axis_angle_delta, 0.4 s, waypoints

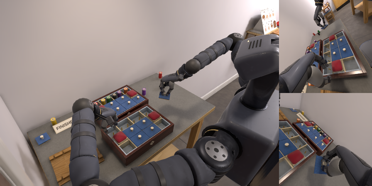R 459 -106 162, 3 9 -100, 98 18 4, 4, tips 14 36 125, 24 56 126, 6 54 125, -10 42 56, -22 42 51. L 488 269 153, 0 0 -100, -23 97 0, 28, tips 15 -25 124, 23 -69 126, 6 -68 125, -10 -40 66, -21 -39 59. Base. Camera 11 584 776, 55 -58 -60, -73 -69 0

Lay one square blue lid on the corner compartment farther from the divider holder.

right position: -1.4 6.1 -0.4; rotation: 0.05 0.01 1.00 28.3; gripper: 0.0; thumb: 0.3 1.3 -0.4; index: -0.2 -0.8 -0.3; middle: 0.0 -0.4 -0.2; ring: 0.0 0.1 0.0; little: 0.0 0.0 0.0
left gripper: 2.8; thumb: 0.0 0.0 0.0; index: 0.0 0.0 0.0; middle: 0.0 0.0 0.0; ring: 0.0 0.0 0.0; little: 0.0 0.0 0.0
base: 0.0 0.0 0.0
